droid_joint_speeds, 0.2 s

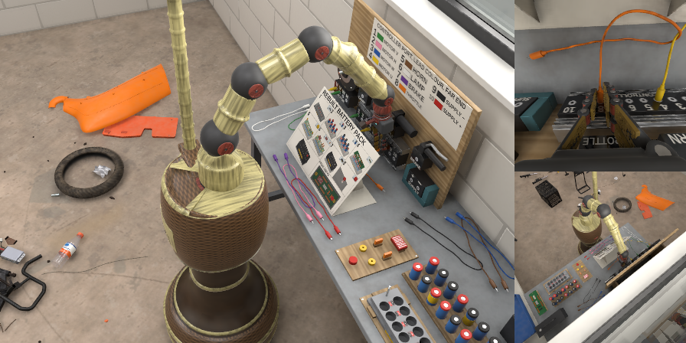R joints 0 28 30 80 0 32 0, 708 6 74, 17 0 -99, 0 100 0, 12. Torso joints 221. Base. Camera -317 -1193 1483, 26 64 -72, 93 -37 1

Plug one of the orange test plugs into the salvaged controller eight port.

[0.00, 0.02, -0.01, -0.02, -0.02, 0.02, 0.02, 0.83, 0.000, 0.000, 0.000, 0.00]
